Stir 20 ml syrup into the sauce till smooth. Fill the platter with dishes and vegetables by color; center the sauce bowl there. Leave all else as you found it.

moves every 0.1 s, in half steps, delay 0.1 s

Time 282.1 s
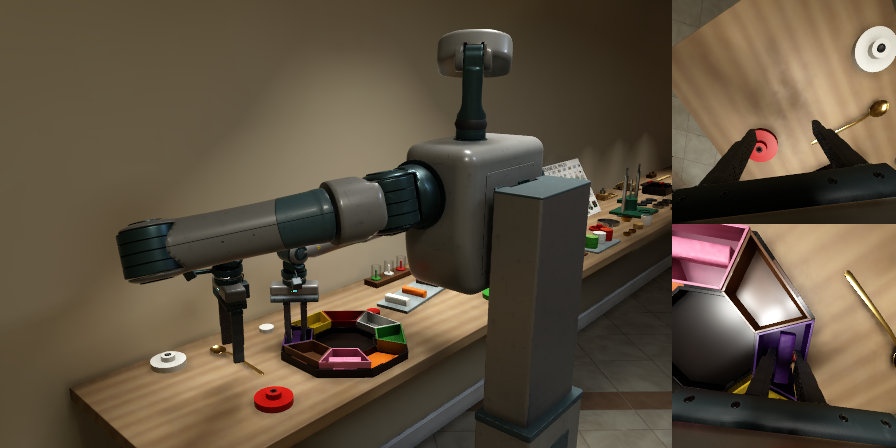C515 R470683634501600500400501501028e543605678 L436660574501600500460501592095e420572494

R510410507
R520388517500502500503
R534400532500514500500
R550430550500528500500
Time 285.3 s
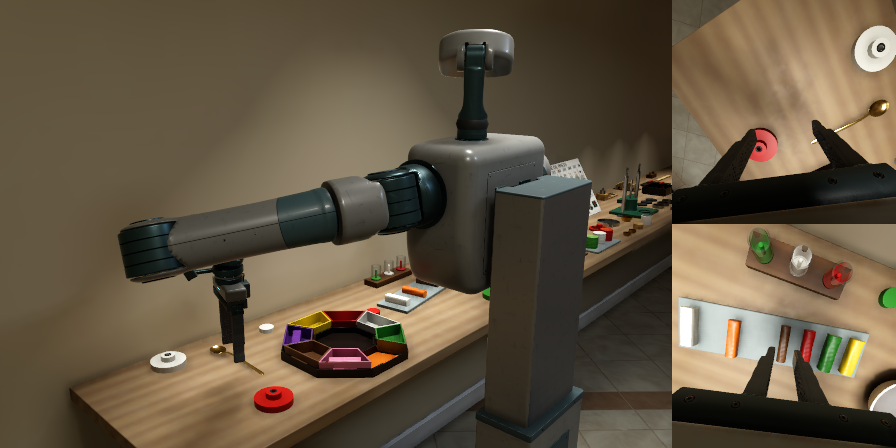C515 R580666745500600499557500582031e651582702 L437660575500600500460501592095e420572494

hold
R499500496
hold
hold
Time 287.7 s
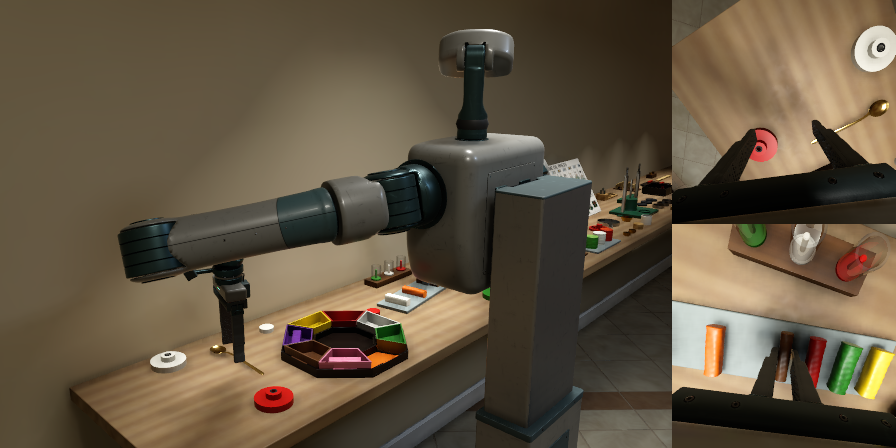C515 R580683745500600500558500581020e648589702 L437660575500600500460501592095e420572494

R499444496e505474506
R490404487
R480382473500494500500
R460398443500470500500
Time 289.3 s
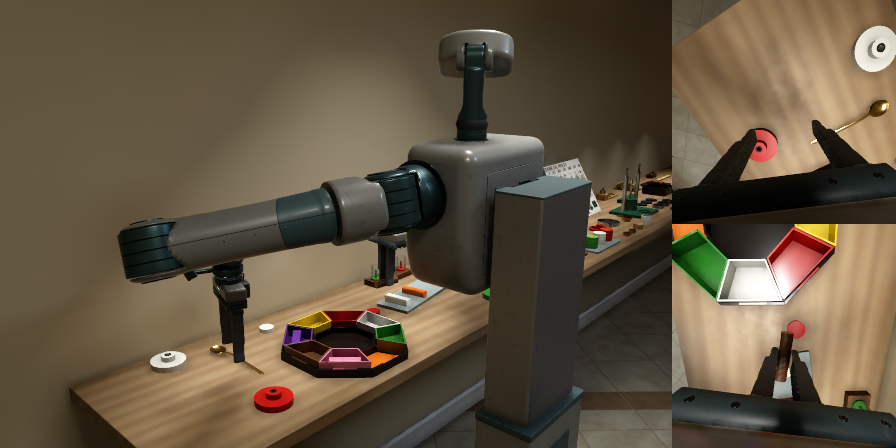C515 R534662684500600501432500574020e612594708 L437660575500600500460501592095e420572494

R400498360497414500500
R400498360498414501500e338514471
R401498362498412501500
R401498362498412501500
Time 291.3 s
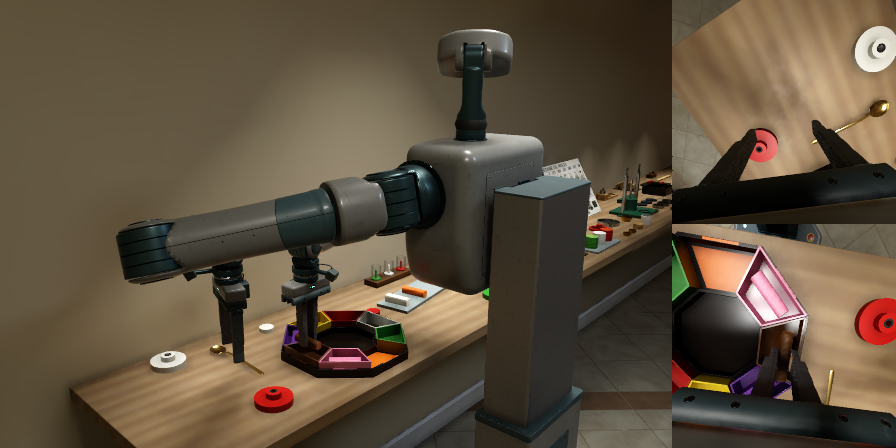C515 R479673611501600500429500430020e536600674 L436660574501600500460500592095e420572494

hold
R504496502
hold
hold
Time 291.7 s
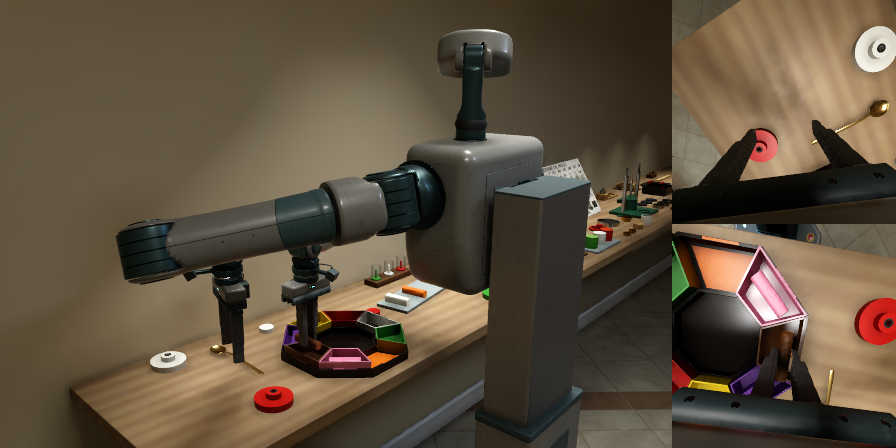C515 R479673611500600500429500430020e536600674 L437660574501600500460501592095e420572494

hold
R505510496
R508524494
R508538494
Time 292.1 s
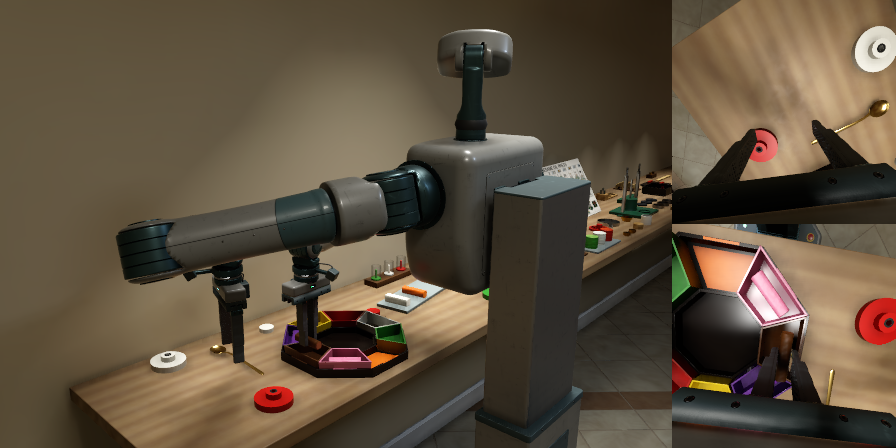C515 R480673611500600500429500430020e536600674 L437660574501600500460500592095e420572494

R505546496
R504546499
R504540499
R503524500
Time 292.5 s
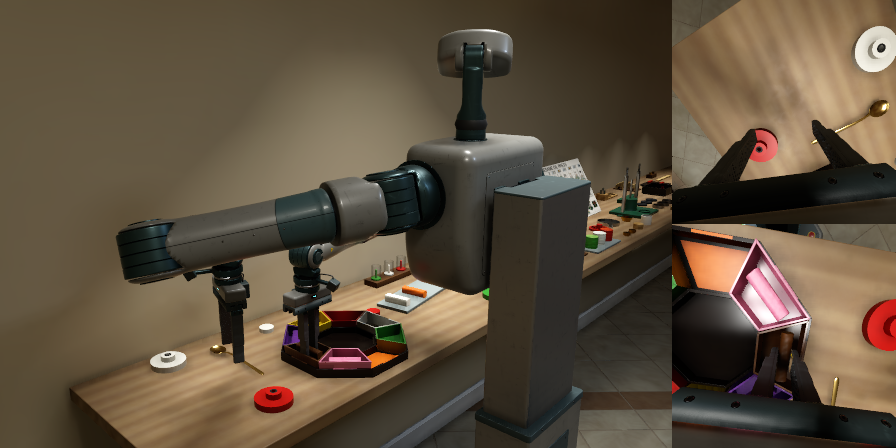C515 R480680610501600500429500430020e537604673 L437660574501600500460500592095e420572494

hold
hold
hold
hold
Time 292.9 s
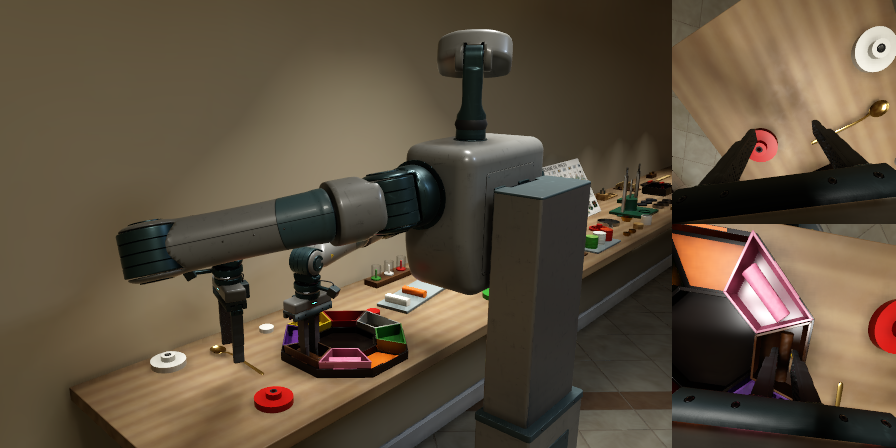C515 R480683610500600500429500430020e537605672 L437660574501600500460500592095e420572494

R503500500500500500504
hold
hold
hold
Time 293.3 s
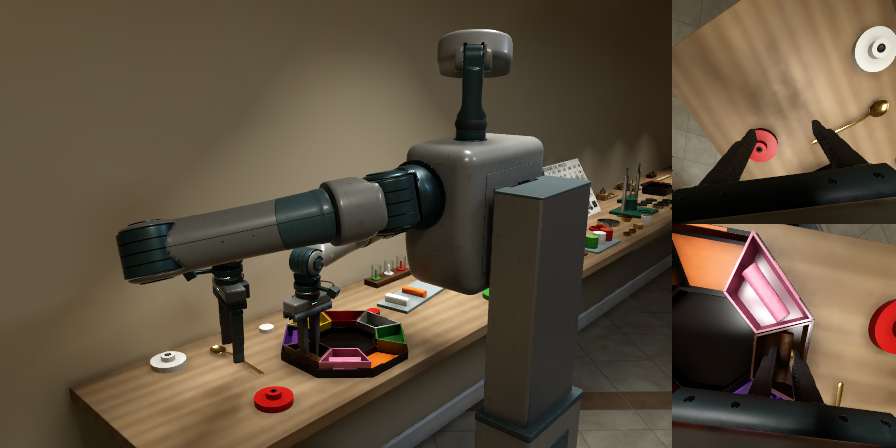C515 R480684610501600500429500430024e537605672 L437660574501600500460500592095e420572494

R502486499
R502464499
R505428504e495470514
R511394512
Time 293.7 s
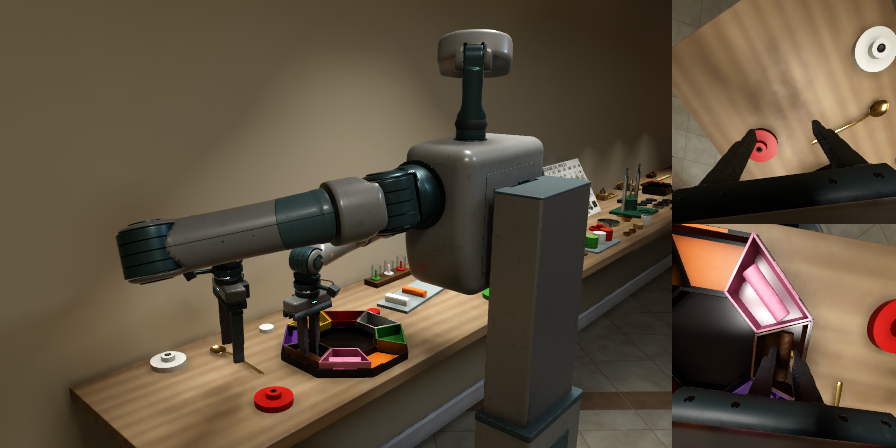C515 R480681610501600500429500430024e537603673 L437660574501600500460501592095e420572494

R525388534501512502510
R546412561500536500500
R567448592500558500500
R584476615500570500500
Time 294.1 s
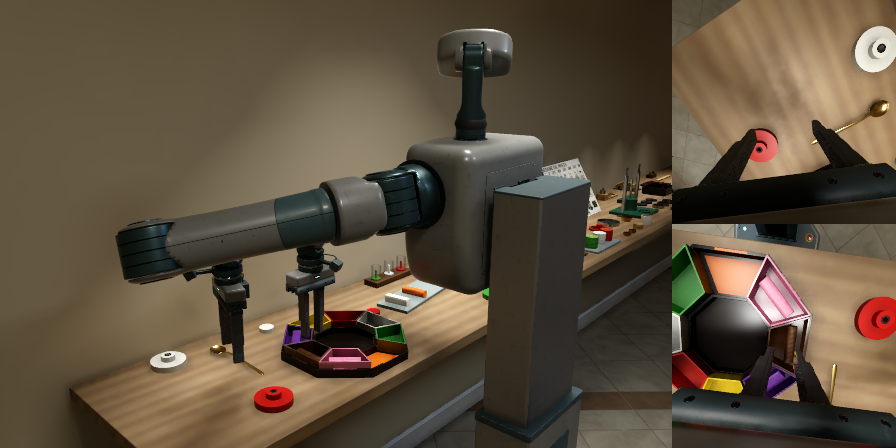C515 R484664616500600500421500438034e543596682 L436660574501600500460500592095e420572494

R593492628500574500500
R596500631500576497500
R597502632500578497500
R596502631500578497500
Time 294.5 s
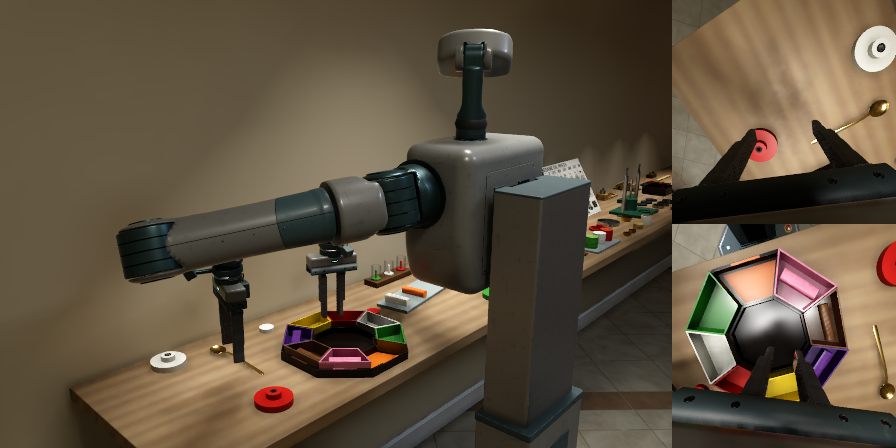C515 R497663635499600500404499471034e559597694 L437660575501600500460501592095e420572494

R597502632502576499500
R597502632500576500500
R597502632500576500500
R597502632500576500500
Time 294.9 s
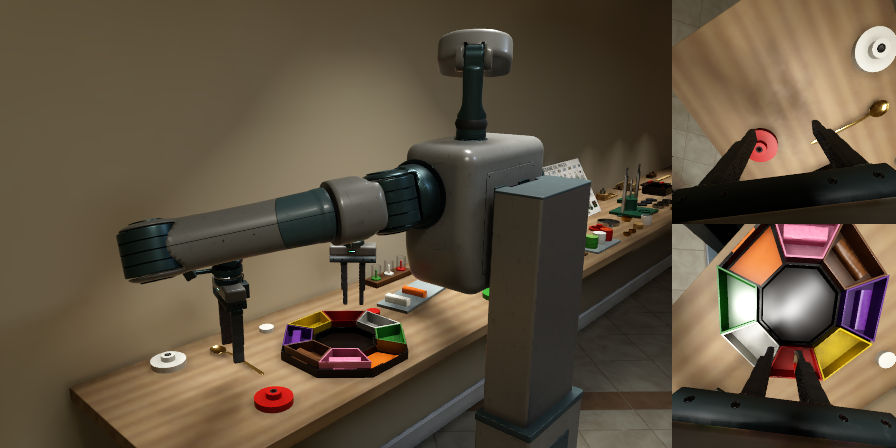C515 R515663660500600499402500522034e591596706 L437660574501600500460500592095e420571494

R595502634502576499500
R597502632502576499500
R595502634502576499500
R595502634502576499500
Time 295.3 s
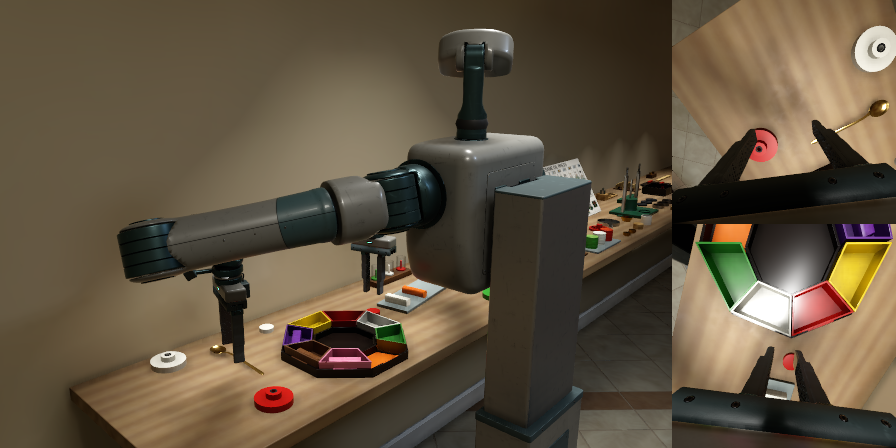C515 R531664682500600499422500562034e614592708 L437660574501600500460500592095e420571494

R597502632502576499500
R594502632503578500500
R596500631503578500500
R596502631500576500500
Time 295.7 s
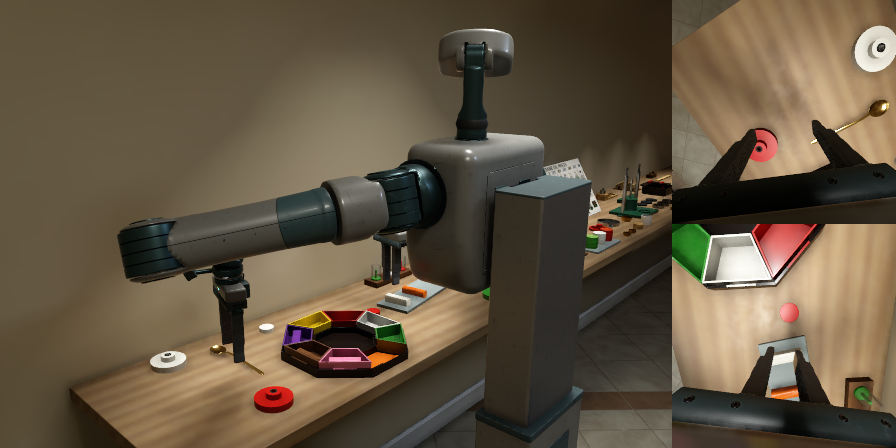C515 R546665705500600500457500590034e633588707 L437660575501600500460500592095e420572494

R594500632500576500500
R594502632500576500500
R594500632503576500500
R594500632503576500500
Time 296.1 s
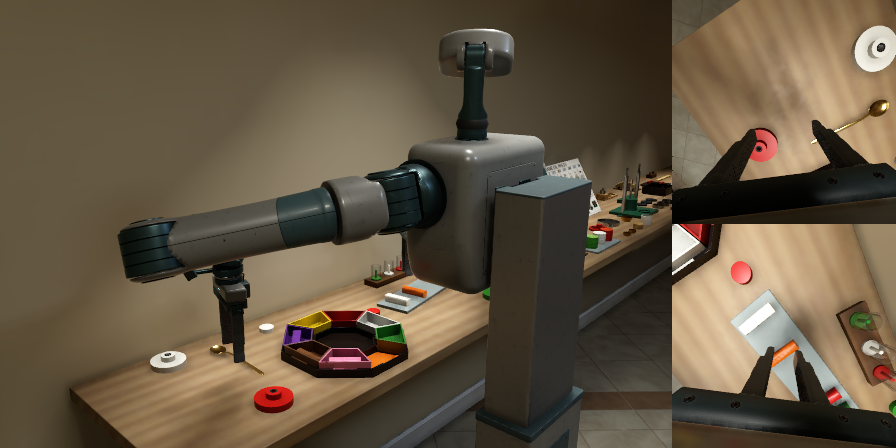C515 R562665727500600499500501600034e644584705 L437660575500600500460500592095e420572494

R593500628502574499500
R591502624502572499500
R578500607502562499500
R560500583503550500500
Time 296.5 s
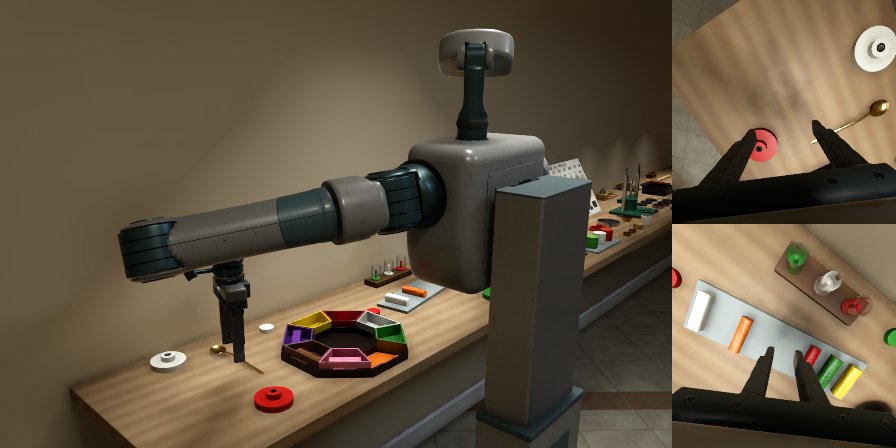C515 R578666749500600499542501591034e648583704 L437660575500600500460500592095e420572494

R540498553503532500500
hold
R509498508502506499500
hold
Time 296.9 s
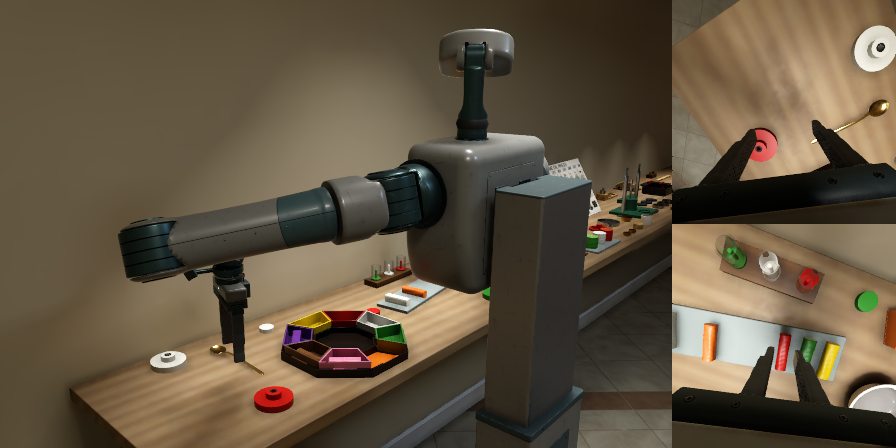C515 R584666758500600499558501581034e648582704 L437660575500600500460501592095e420572494

hold
hold
hold
hold
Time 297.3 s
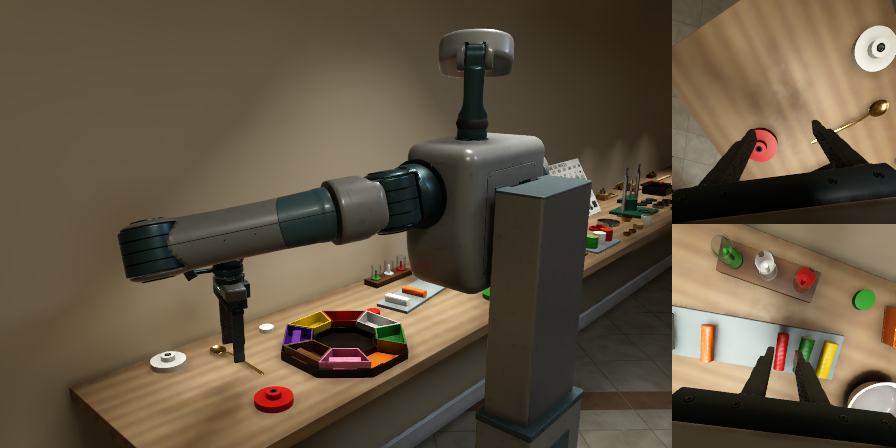C515 R584666759500600500558500581034e648582704 L437660575500600500460501592095e420572494

R498498494
hold
hold
hold
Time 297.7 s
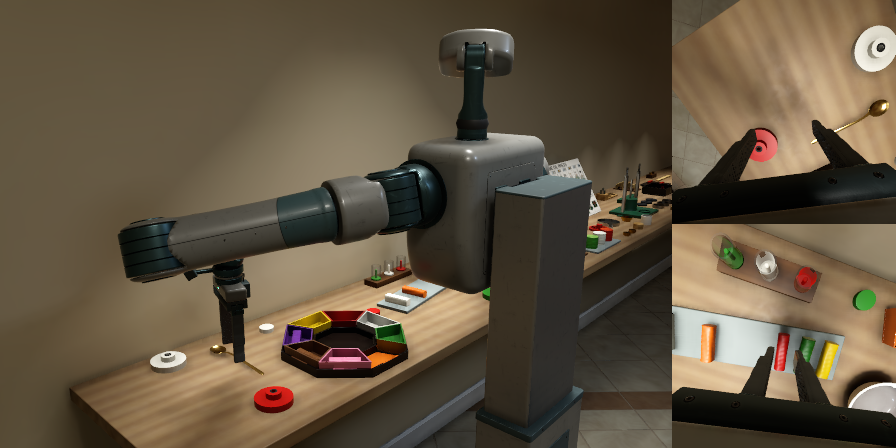C515 R584666758500600500558500581034e648582704 L437660575500600500460501592095e420572494

hold
R507516492
R514538489e503506498
R519562486
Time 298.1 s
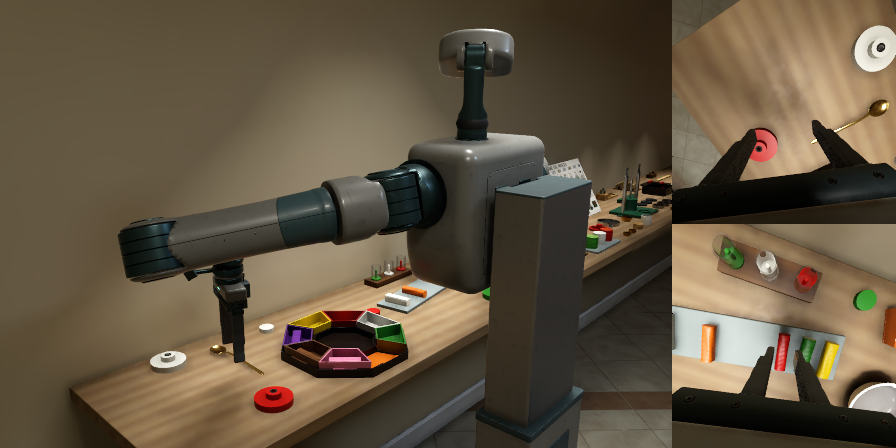C515 R584667758500600500558500581034e648583703 L437660575500600500460501592095e420572494

R520574487
R514572489
R510562493
R504538495
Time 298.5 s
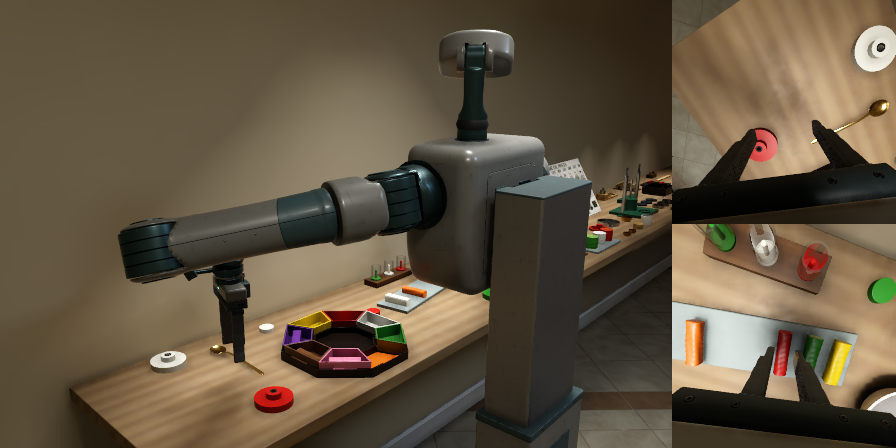C515 R587679756500600499558500581034e648586703 L437660575500600500460501592095e420572494

hold
hold
R500498497502498499489
hold
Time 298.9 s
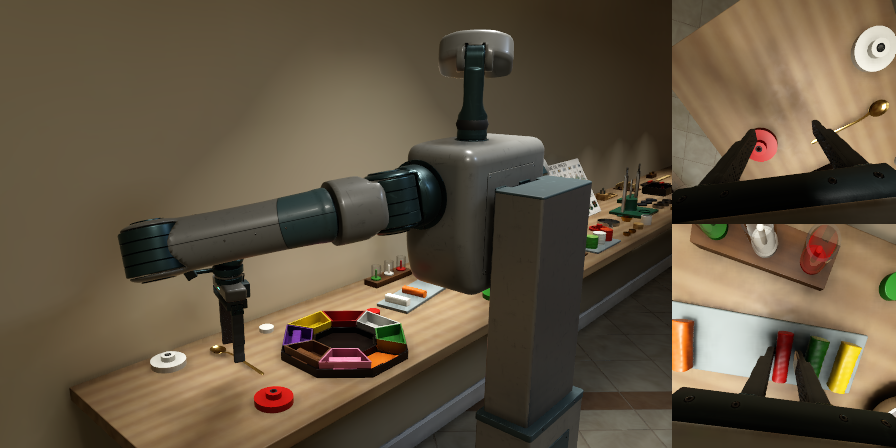C515 R587683756500600500558500581031e648587702 L437660575500600500460501592095e420572494

R500498500500500500497
hold
hold
R500498497
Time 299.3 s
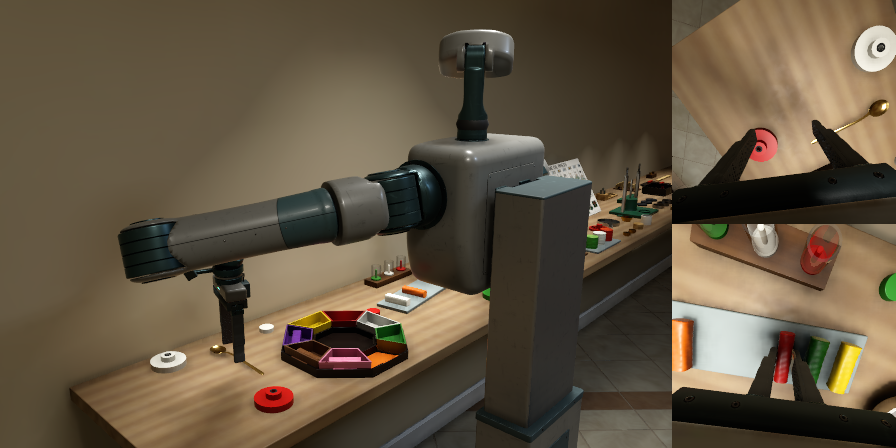C515 R587683756500600500558500581024e648588702 L437660575500600500460501592095e420572494

hold
hold
R500498497500500500494
hold
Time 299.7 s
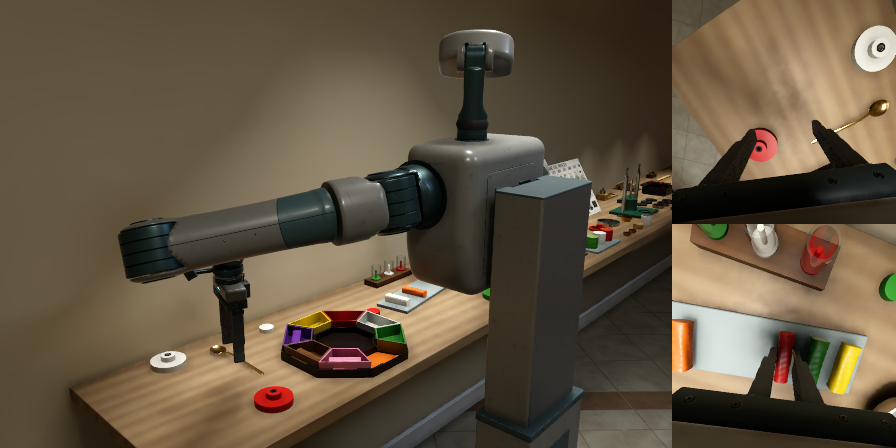C515 R587683756500600500558500581024e648588702 L437660575500600500460501592095e420572494

hold
hold
hold
R502498499
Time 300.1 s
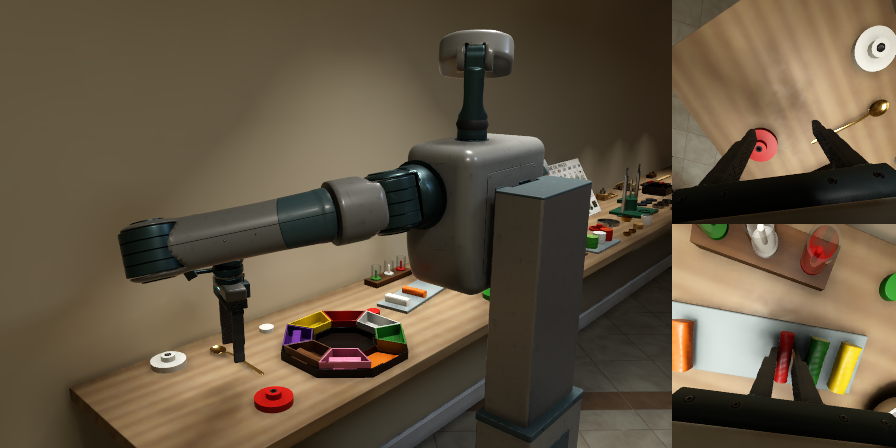C515 R587683756500600500558500581022e648588703 L437660575500600500460501592095e420572494

hold
hold
hold
hold
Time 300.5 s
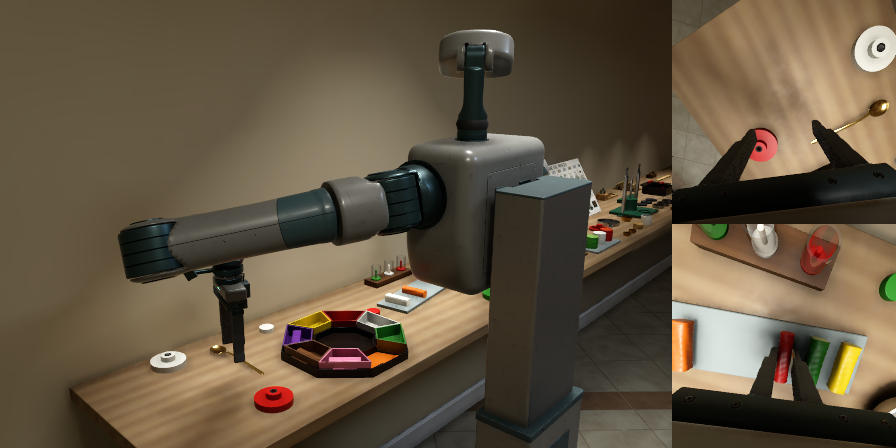C515 R587683756500600499558500581022e648588703 L437660575500600500460501592095e420572494

hold
R502498499
hold
hold
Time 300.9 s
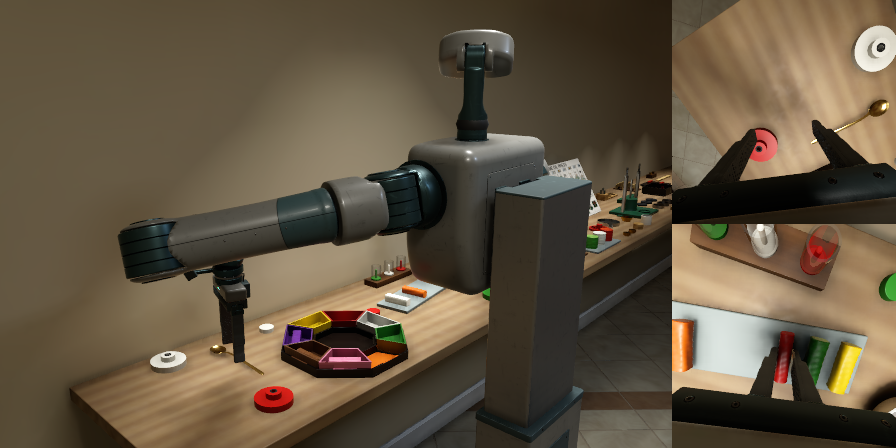C515 R587683756500600500558500581022e648588702 L437660575500600500460501592095e420572494

R502476499
R500448497
R493408490
R482384476500498500500
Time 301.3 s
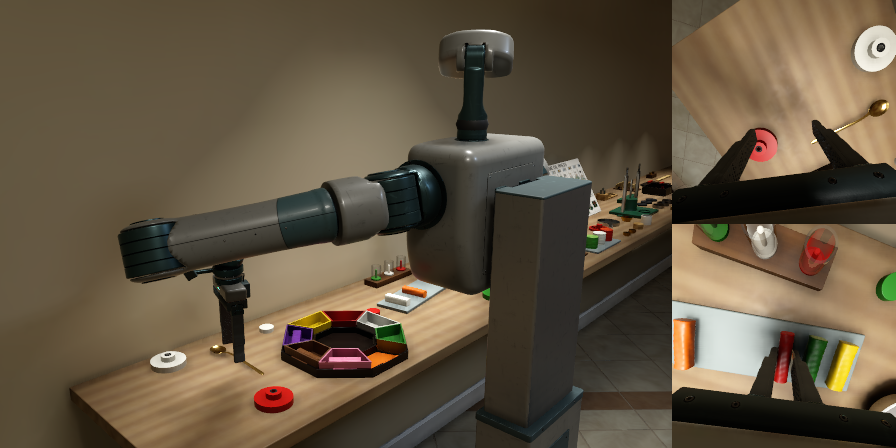C515 R587679756500600500558500581022e650585703 L437660575500600500460501592095e420572494

R454396445500490500500
R424426415500482500500
R401464392500478500500
R392484383500476500500
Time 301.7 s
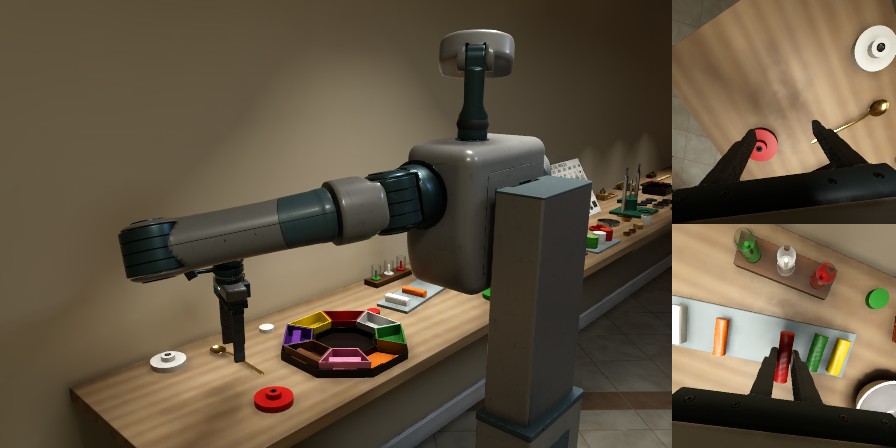C515 R579663747500600500553500585022e650581703 L437660575500600500460501592095e420572494

R390494380497476500500
R390498377497476500500e433524518
R389498378498476501500
R389498378498476501500
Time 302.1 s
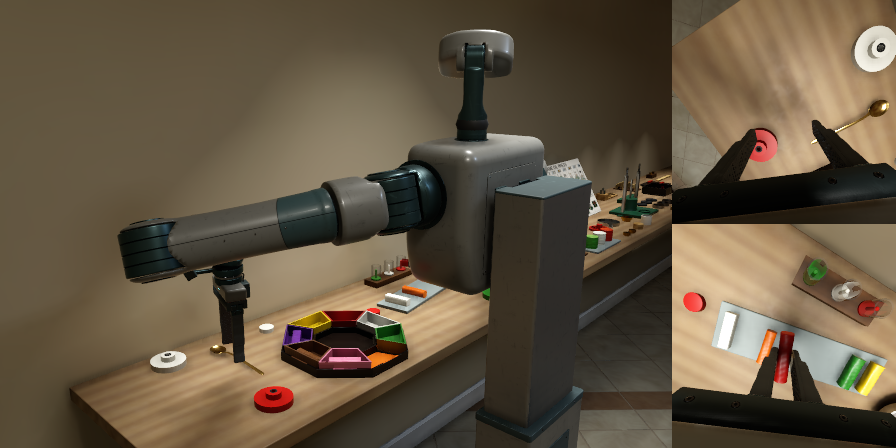C515 R560662727501600500541500591022e640585706 L437660575500600500460501592095e420572494

R389498378498478501500
R390498377500478500500
R389498378500478500500
R390498377500476500500
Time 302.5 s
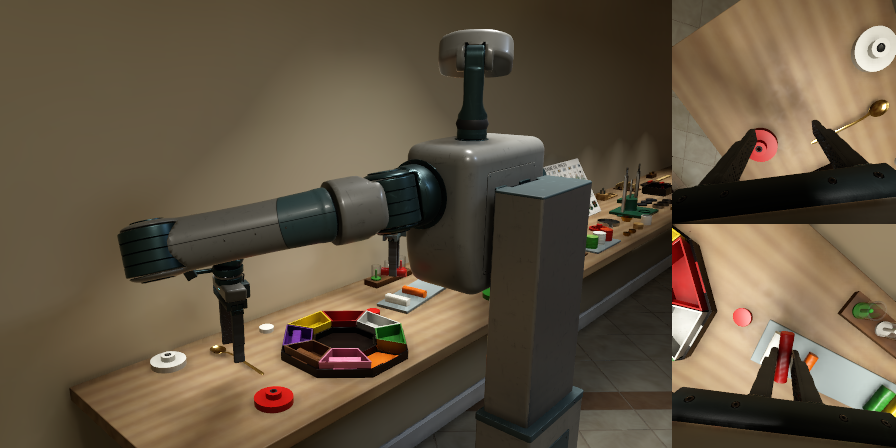C515 R541662707501600500528500596022e624591708 L437660575500600500460501592095e420572494

R390498377498476501500
R390498377498476501500e366528491
R389498378498476501500
R393500380500476500500
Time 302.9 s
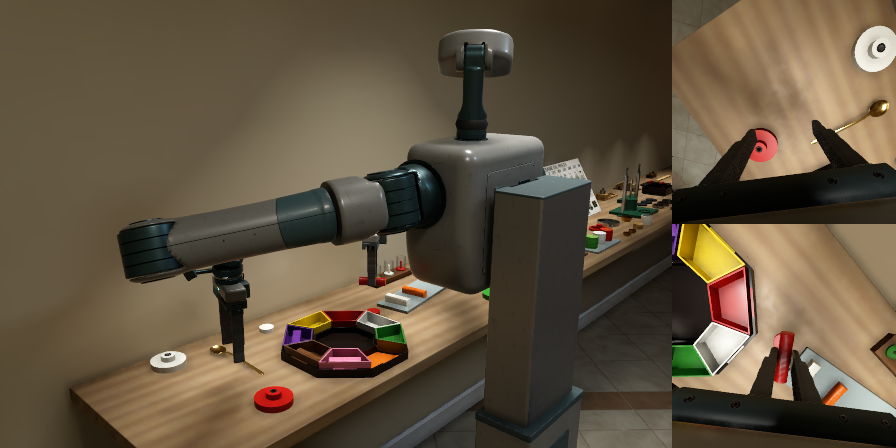C515 R522662686501600500515500599022e602597707 L437660575500600500460501592095e420571494

R401518392501480502500
R416538405500482503500
R445554436
R473554468498494501500
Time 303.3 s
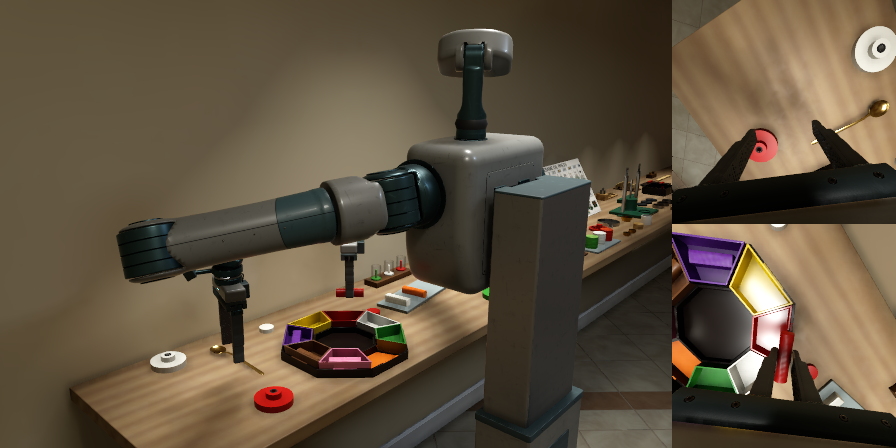C515 R507665670501600500504500600022e586601703 L436660574501600500460501592095e420572494

R493538490
hold
hold
hold
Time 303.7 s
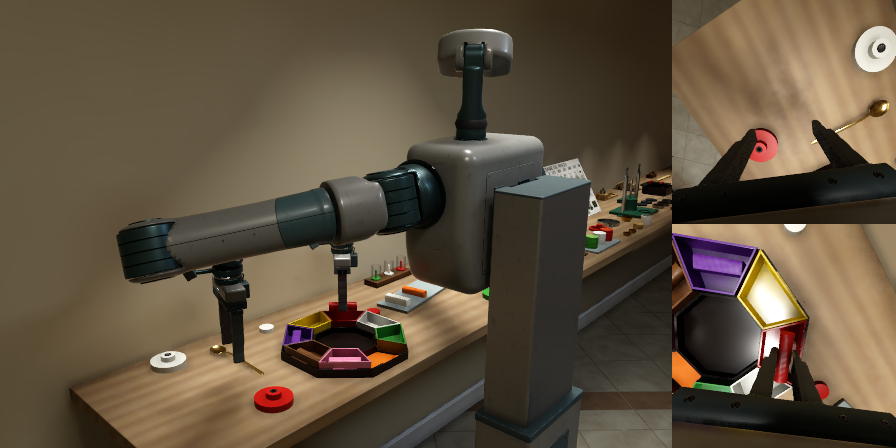C515 R503673666500600499501501600022e582605700 L437660575501600500460501592095e420571494

hold
R506510501
R508522504500502500500
R509538506
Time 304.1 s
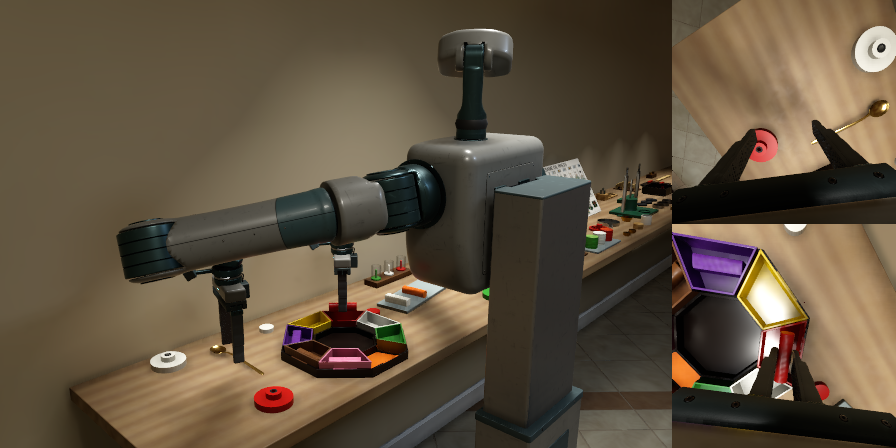C515 R503673666500600499501501600022e582606699 L436660574501600500460500592095e420571494

R506546505
R504546502
R503540500501500502500
R502524499
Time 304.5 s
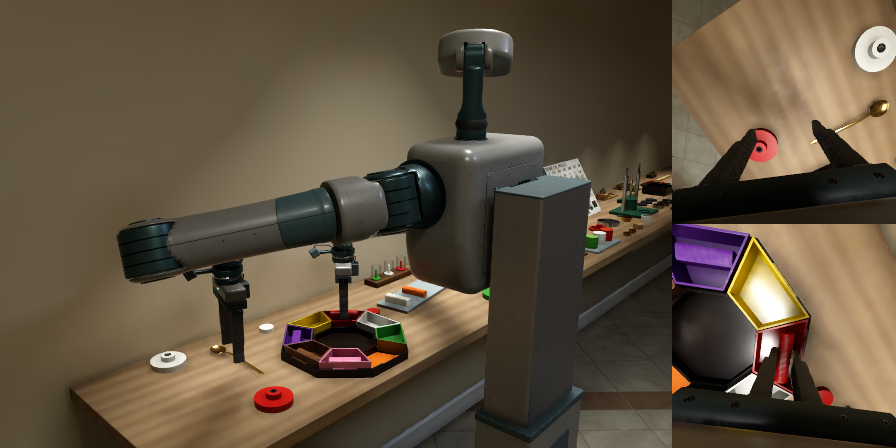C515 R504681667501600499502501600022e583609698 L437660574501600500460501592095e420571494

hold
hold
hold
hold
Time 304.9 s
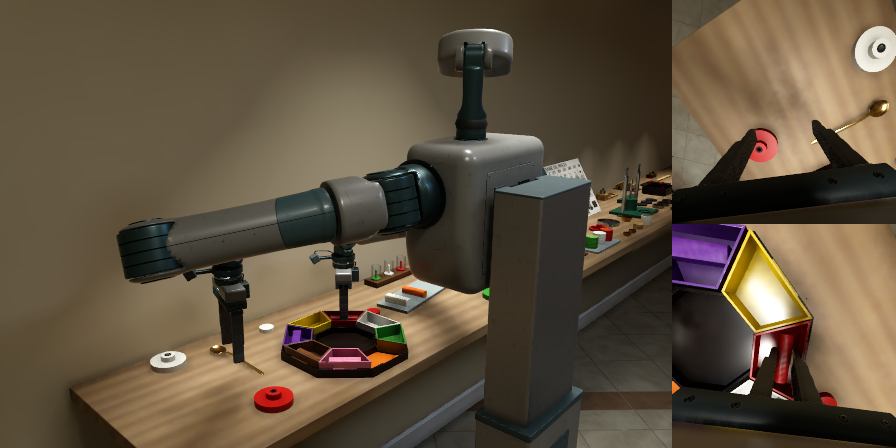C515 R504683667500600500502500600022e584610697 L437660574501600500460500592095e420571494

hold
R503498500
hold
R504498502
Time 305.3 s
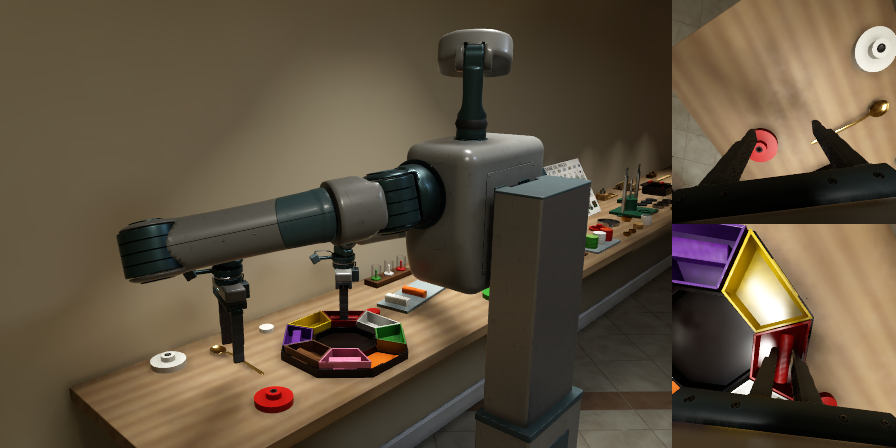C515 R504683667500600500502500600022e584610697 L437660574501600500460501592095e420571494

hold
hold
hold
R503500500500500500510
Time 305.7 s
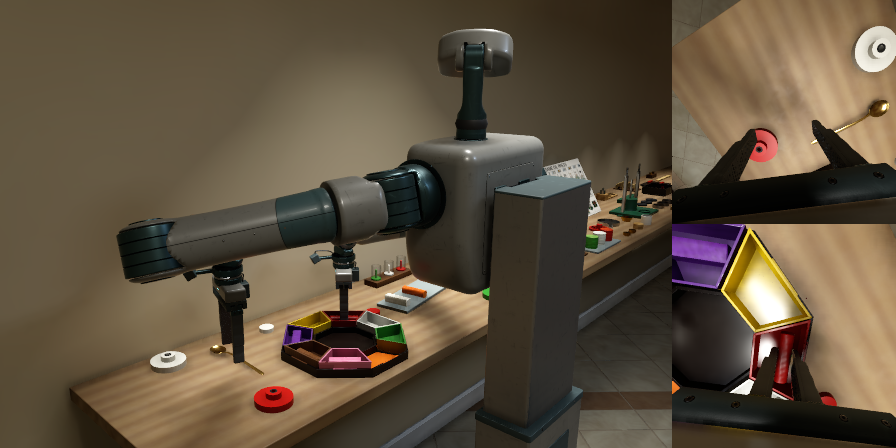C515 R504683667500600500502500600022e584610698 L437660574501600500460500592095e420571494

R503500500500500500504
hold
hold
R503486500
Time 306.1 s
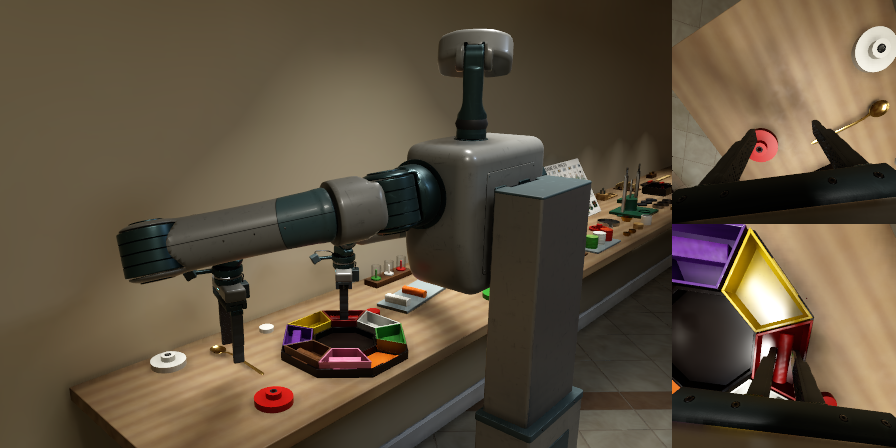C515 R504684667500600500502500600026e584610697 L437660574501600500460500592095e420572494

R502462499
R505426504
R514392512
R535388536500504500508
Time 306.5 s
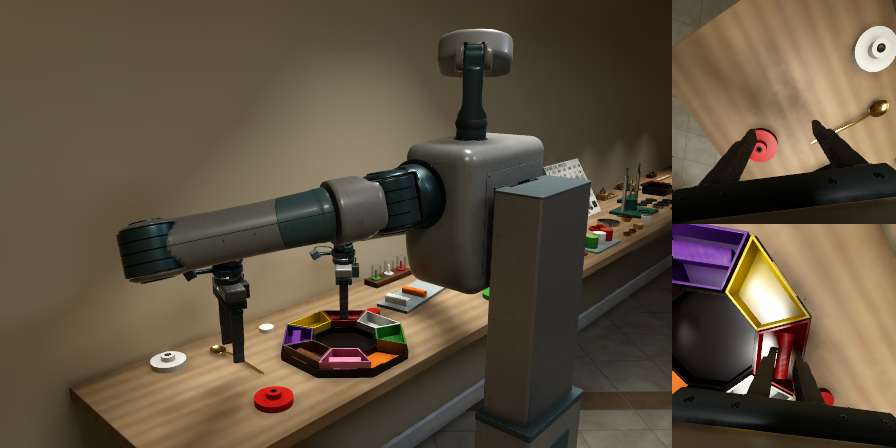C515 R504676668500600500502500600026e584606700 L437660574501600500460501592095e420571494

R564414569500512500500
R592452599499520498500
R606480615499522498500
R611494622500522500500
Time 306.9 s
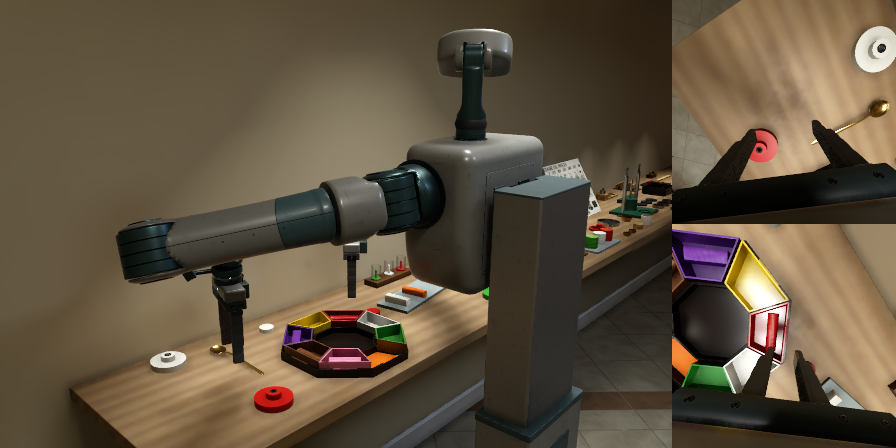C515 R515663679500600500509500600034e599598706 L436660574501600500460500592095e420572494

R612500623500522500500
R612502623502522499500
R613504620502522499500
R613502620502522499500
